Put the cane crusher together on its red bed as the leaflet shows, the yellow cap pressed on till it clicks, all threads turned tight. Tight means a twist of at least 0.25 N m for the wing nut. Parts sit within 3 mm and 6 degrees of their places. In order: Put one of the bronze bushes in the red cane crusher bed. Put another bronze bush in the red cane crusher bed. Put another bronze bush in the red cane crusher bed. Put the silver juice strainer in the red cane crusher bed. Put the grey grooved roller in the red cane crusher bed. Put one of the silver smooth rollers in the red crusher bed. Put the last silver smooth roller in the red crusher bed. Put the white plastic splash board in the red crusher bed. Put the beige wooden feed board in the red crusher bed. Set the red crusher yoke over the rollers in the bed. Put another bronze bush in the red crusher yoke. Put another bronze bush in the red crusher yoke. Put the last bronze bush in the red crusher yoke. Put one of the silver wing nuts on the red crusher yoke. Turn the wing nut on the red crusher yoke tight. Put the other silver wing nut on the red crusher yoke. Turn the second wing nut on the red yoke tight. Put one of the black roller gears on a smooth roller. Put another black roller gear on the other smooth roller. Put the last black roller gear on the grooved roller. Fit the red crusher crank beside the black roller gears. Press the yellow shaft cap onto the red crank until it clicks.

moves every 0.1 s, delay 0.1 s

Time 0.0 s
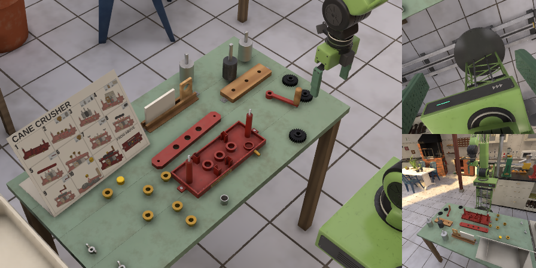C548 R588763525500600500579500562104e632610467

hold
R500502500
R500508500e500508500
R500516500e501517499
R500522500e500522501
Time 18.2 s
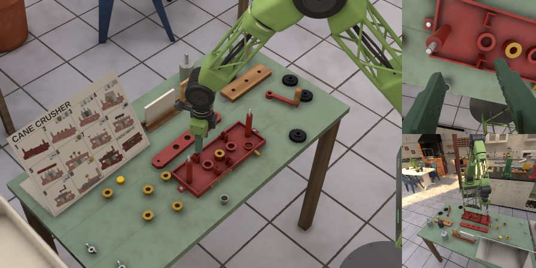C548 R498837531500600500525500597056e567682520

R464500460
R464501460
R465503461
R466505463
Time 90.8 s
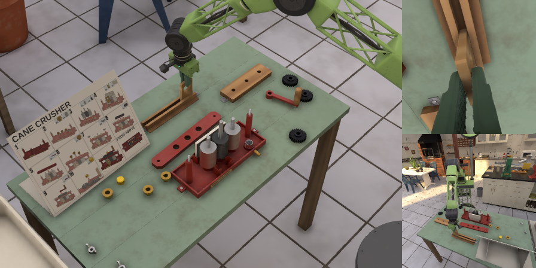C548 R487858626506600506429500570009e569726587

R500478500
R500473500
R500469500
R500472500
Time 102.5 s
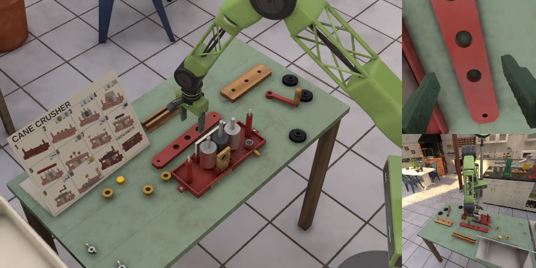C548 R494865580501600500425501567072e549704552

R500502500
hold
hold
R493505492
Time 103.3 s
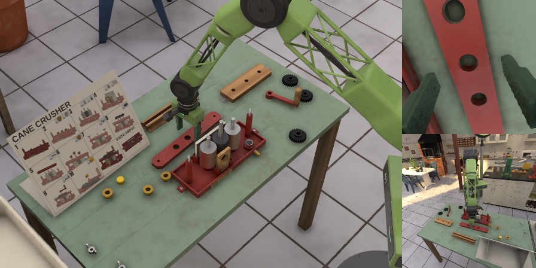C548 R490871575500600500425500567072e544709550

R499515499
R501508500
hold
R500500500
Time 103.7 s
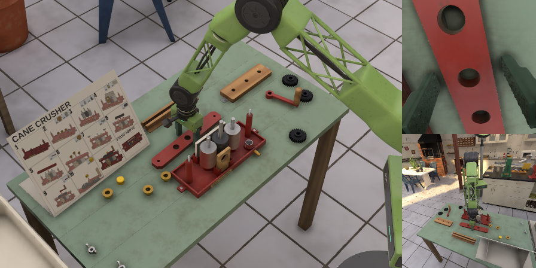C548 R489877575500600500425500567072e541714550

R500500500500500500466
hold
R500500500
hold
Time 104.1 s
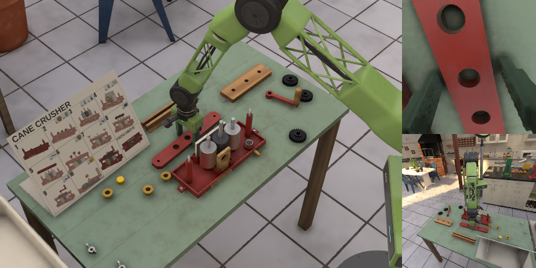C548 R489877575500600500425500567060e541714550

hold
hold
hold
hold
R500490500
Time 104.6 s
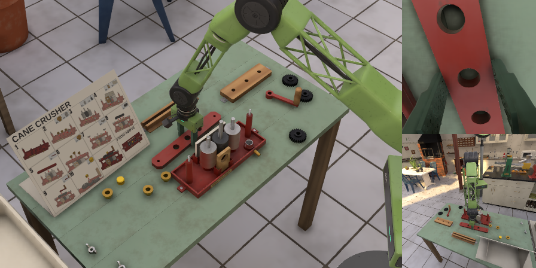C548 R489877575500600500425500567049e541714550

R500479499
R501464499
R503452498
R505447496
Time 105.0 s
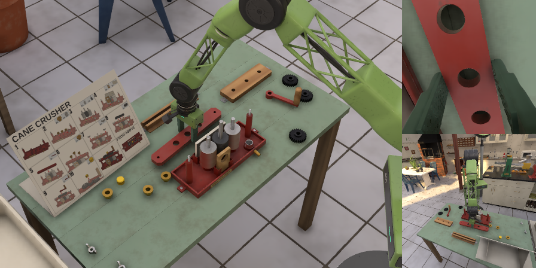C548 R489870574500600500425500567049e544708549

R507448494
R510451492500501500500
R514452490
R518455486500501500500
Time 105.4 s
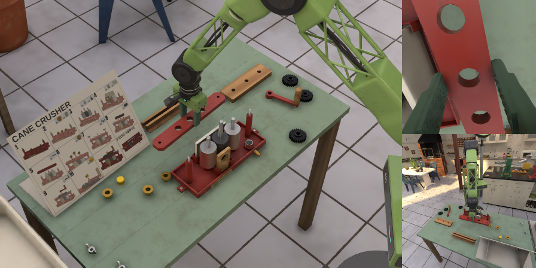C548 R493848572500600500426500567049e555692543

R521459484
R525464481500501500500
R528468478500502500500
R530473476
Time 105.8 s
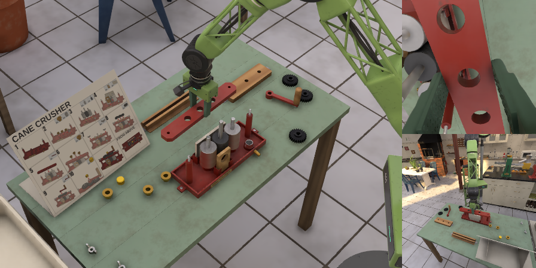C548 R502831565500600500427500568049e568678535

R530478476499501500500
R526488480499501500500
R519499485
R510509492500501499500
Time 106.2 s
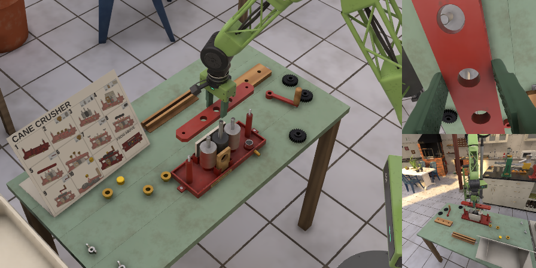C548 R514822556499600500428500570049e579667528

R505513496
R501509499
R500502500
hold
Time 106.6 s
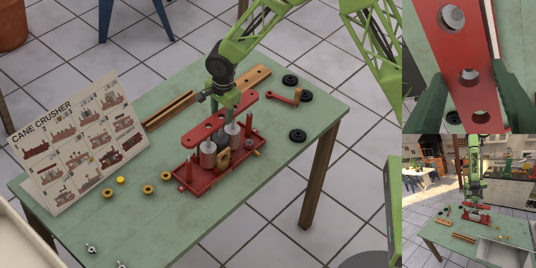C548 R517827553500600500429500570049e578669528

hold
R501508500
R501518500
R500523500
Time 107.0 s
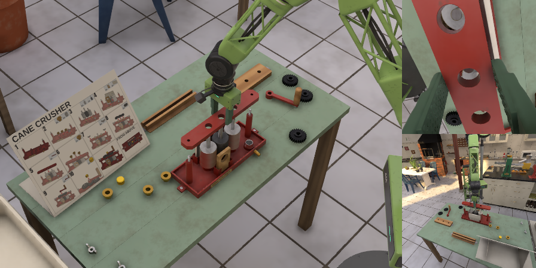C548 R517828553500600500429500570049e577669529

R500521500
R500516500
R500511500
R500505500
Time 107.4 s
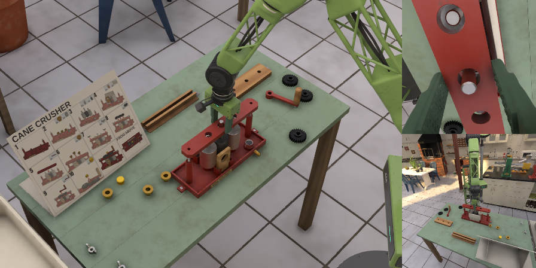C548 R517839553500600500429500570049e569675532

hold
hold
hold
hold
hold
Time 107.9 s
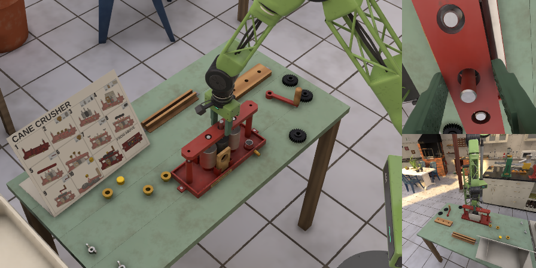C548 R517840553500600500429500570049e569676532

R501500500
R500502500500499501500
R500503500
R500504500500500500500
R500504500
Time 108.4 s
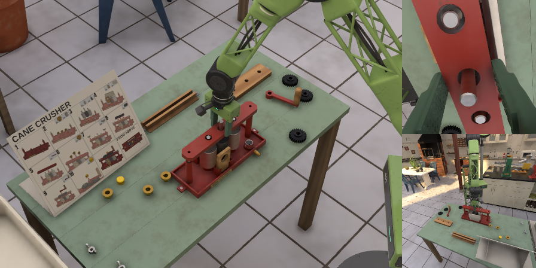C548 R517841553499600500428500570049e568676532

R500504499
R500503499
R500504500
R500504500
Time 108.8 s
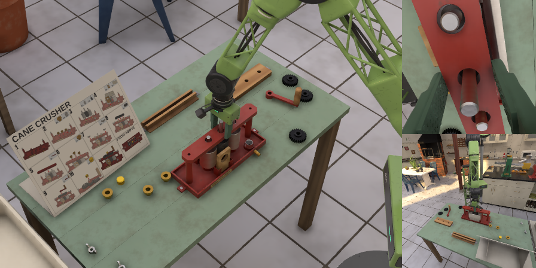C548 R517844553500600500429500570049e567678533

R500503500
R500503500
R500504500
R500504499
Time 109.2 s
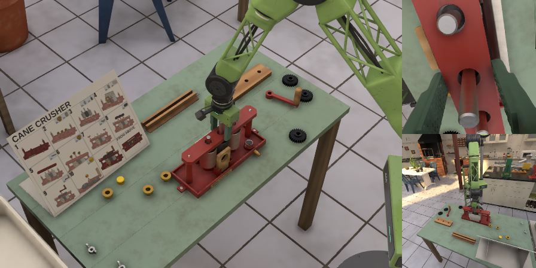C548 R517846553500600500429500570049e565680533

hold
R500499500
hold
hold
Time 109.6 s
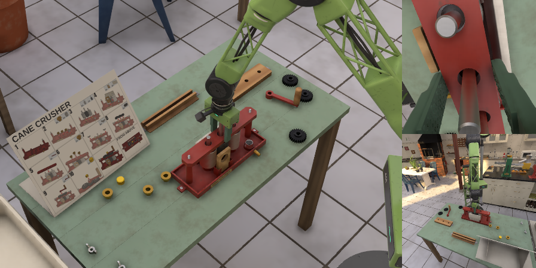C548 R517848553500600500429500570049e564681534

R500500500500500500510
hold
hold
hold
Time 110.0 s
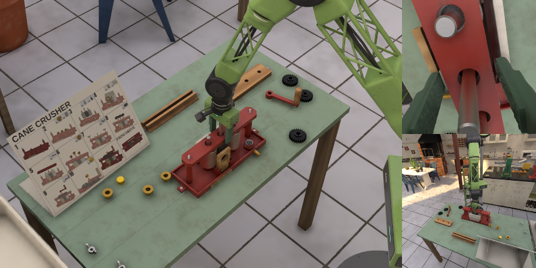C548 R517848553500600500429500570060e564681534

R500499500
R500491500
R499481499500500500496
R496473497
R490470496
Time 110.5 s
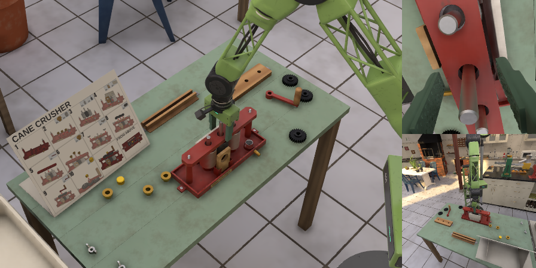C548 R517844553500600500429500570057e567678533

R481474492500501500500
R473481489500502500500
R464492485500502500500
R458500483500503500500
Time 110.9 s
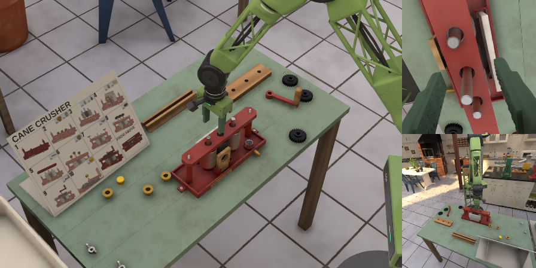C548 R509833550500600500430500571056e570674527

R454507480500503500500
R453512480500503500500
R453515480
R453516480500502501500
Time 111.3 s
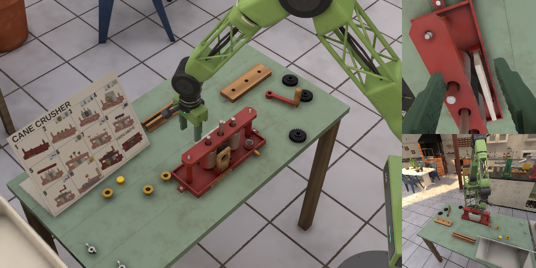C548 R490835541500600500433500574056e559681521

R453516480500503501500
R452516480500503501500
R453517480500503500500
R454516480500503501500
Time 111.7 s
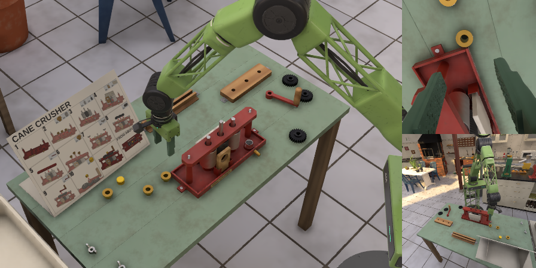C548 R470842532500600500436500577056e546693516

R453517480500503501500
R453517480
R453519481500502501500
R455521482500503501500
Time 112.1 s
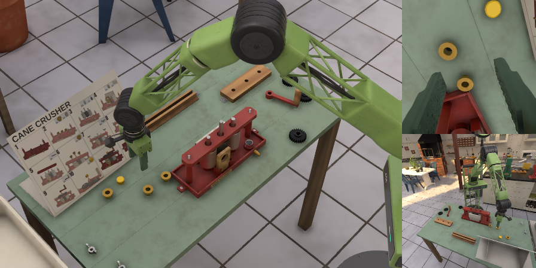C548 R449849523500600500439500579056e533707510

R459525483500503501500
R465528485500502501500
R476527490
R487523495
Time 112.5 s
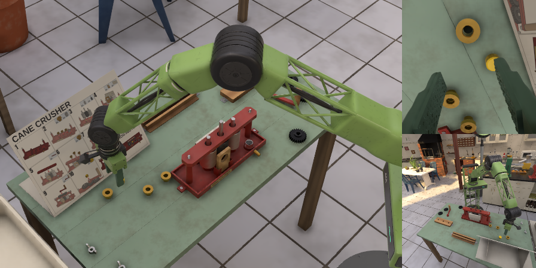C548 R432860516500600500442500581056e522724505

R495513498
R498504499500501500500
hold
hold
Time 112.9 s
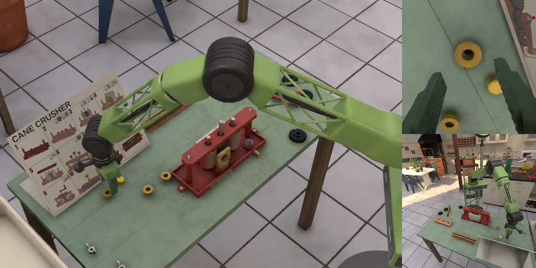C548 R428866514500600500443500582056e518731505

hold
hold
R497507499
R494514497
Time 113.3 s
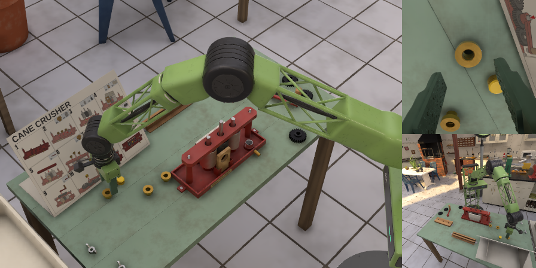C548 R428867514500600500443500582056e518732505

R494518497
R497517498
R499514500
R500512500
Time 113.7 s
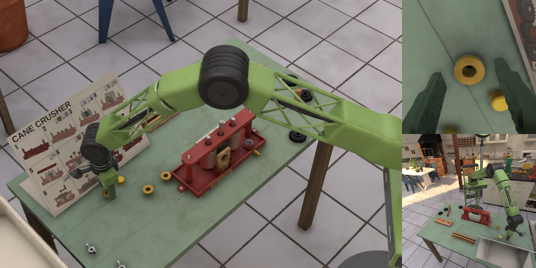C548 R426873513500600500443500582056e515737504

R500507500
hold
hold
R501499500500499500466
hold
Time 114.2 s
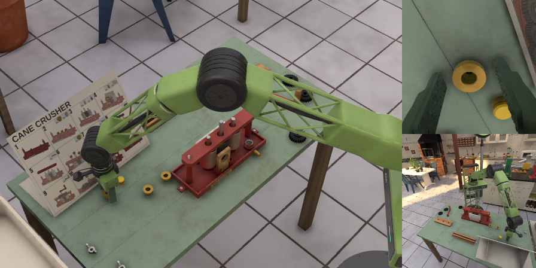C548 R426876513500600500443500582056e514739504

R500500500
hold
hold
hold
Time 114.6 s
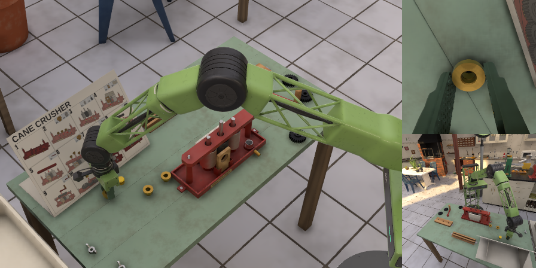C548 R426876513500600500442500582033e515739504

hold
hold
R501492501
R504482502
R515473507500501501500
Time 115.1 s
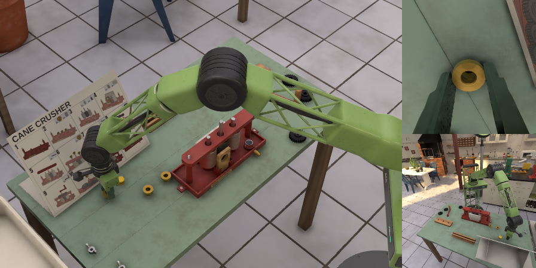C548 R426875513500600500442500582032e515738504

R526471513499502500500
R535470517499502500500
R538472519500502500500
R541474520500502499500
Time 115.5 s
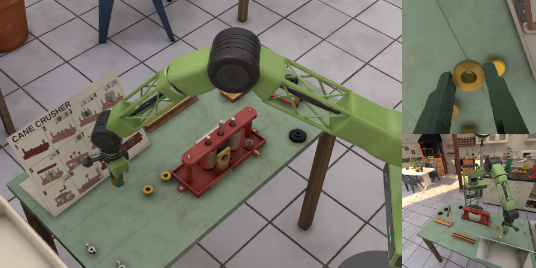C548 R436863518499600500444500583032e523723508

R542476521500502499500
R543477521500502499500
R543476520500502499500
R543477521500502499500
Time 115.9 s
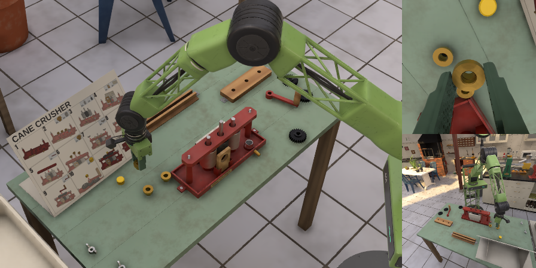C548 R454852527499600500446500584032e534706513

R543478521500502499500
R543477521500502500500
R543477521500502500500
R542477521500502499500
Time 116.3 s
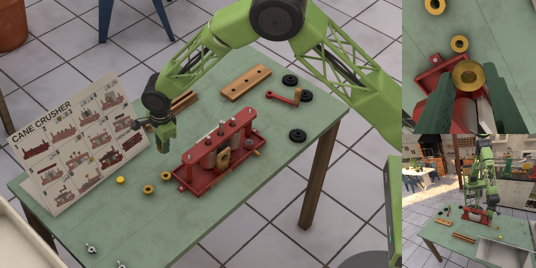C548 R473842536499600500449500586032e547692519

R542478521500502499500
R542477521500502499500
R543477521500502499500
R543478521500502499500
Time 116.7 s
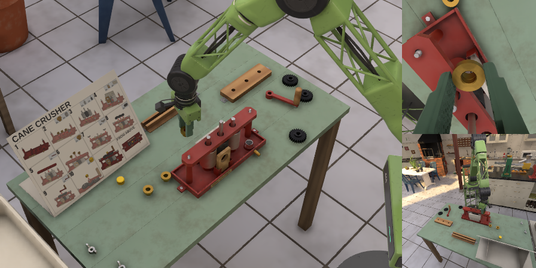C548 R491832546499600500451500587032e562680524

R542478521500502500500
R543480521500502500500
R543485521500502499500
R539494519500502499500
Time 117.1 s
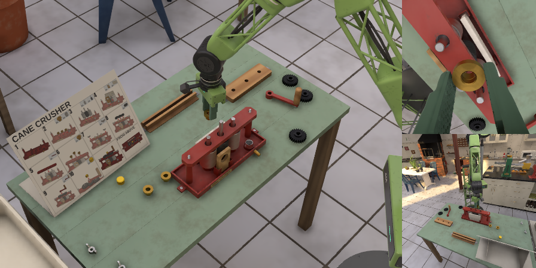C548 R510823555499600500454500589032e577669528

R534503517
R526514513501501500500
R518521509
R509524505500501499500
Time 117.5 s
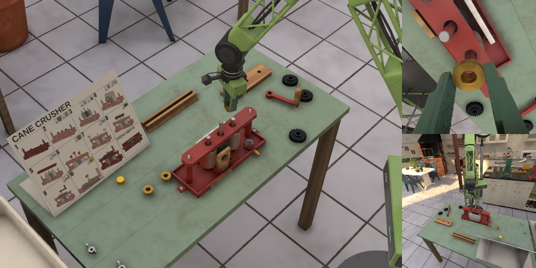C548 R525824563499600500456500590032e584666533

R504523502
R501514500
hold
hold
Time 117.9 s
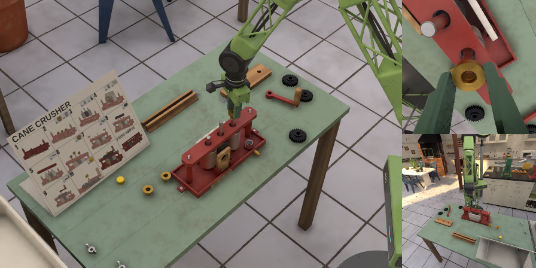C548 R528833564500600500457500590032e579670537

hold
hold
R500501500
R500504500
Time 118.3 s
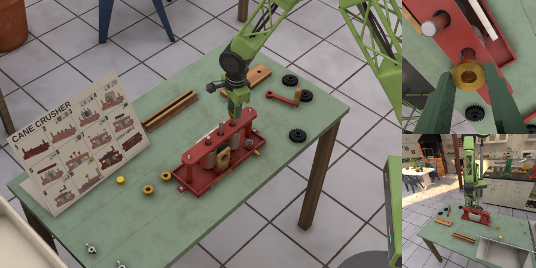C548 R528833564500600500457500590032e579670537

R500505499
R500505499
R500505500
R499506500
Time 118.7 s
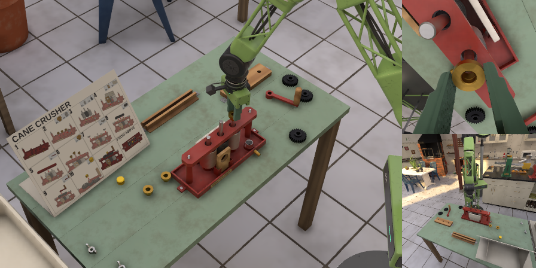C548 R528835564500600500457500590032e578671538

R500505500
R500505500
R500505500
R500506500
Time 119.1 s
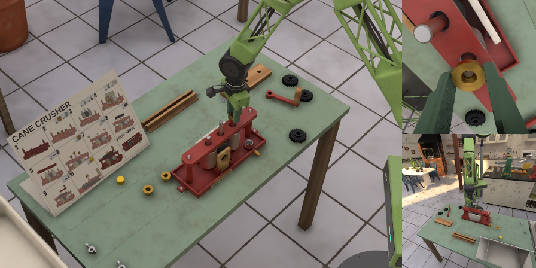C548 R528838564500600500457500590032e576673539

R500506500
R500506500
R500505500
R500505500
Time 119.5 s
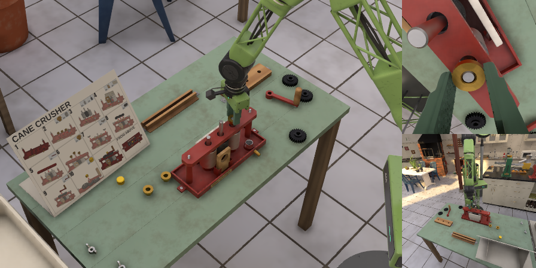C548 R528841564500600500457500590032e574674539

R500505500
R500506500
R500506500
R499505500
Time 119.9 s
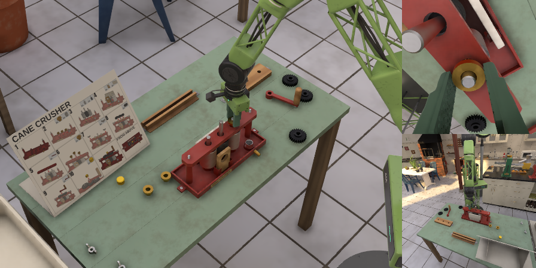C548 R528843564500600500457500590032e573676540

R499505500
R500506500
R500506500500500501500
hold
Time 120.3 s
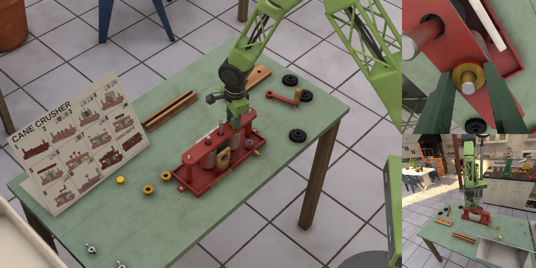C548 R528846564500600500457500590033e571678541

R500501500
hold
hold
R500500500
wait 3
R500500500500500500510
hold
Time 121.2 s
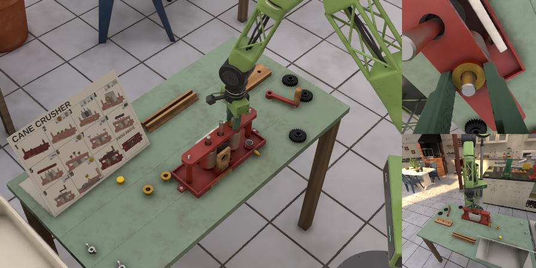C548 R528846564499600500457500590033e571678541

hold
hold
R500498500500500500513
R500489500
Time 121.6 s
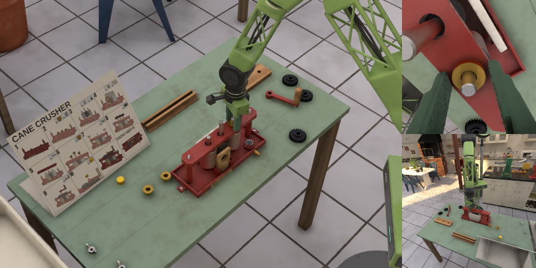C548 R528846564499600500457500590045e571678541

R499478500500501500500
R496467498500506500500
R492461495500512500500
R488465492500519500500
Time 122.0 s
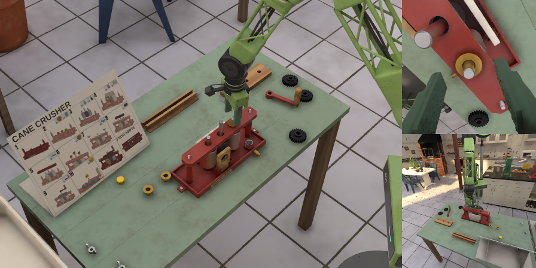C548 R526832563499600500466500594056e579670536

R483473490500525500500
R479484489500530499500
R478490487500533500500
R477496486500535500500
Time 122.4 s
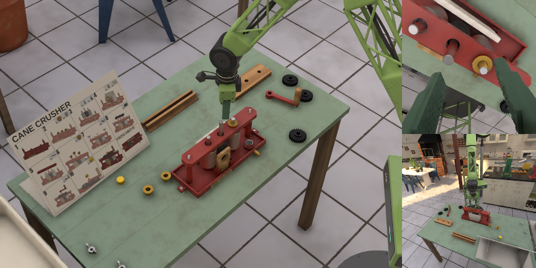C548 R517824558500600500508500600056e580667530

R476500486499535500500
R475504486499535500500
R476507487500536500500
R476509486500536500500
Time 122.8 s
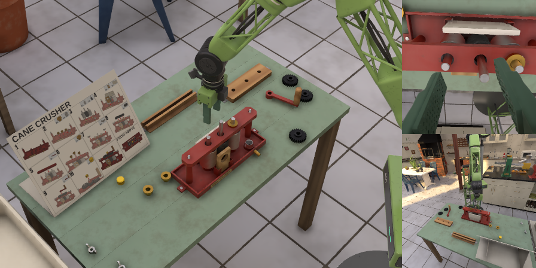C548 R508825552500600500553500585056e576670527

R476510486500536501500
R476510487500535501500
R476510486500535500500
R476512486500536500500
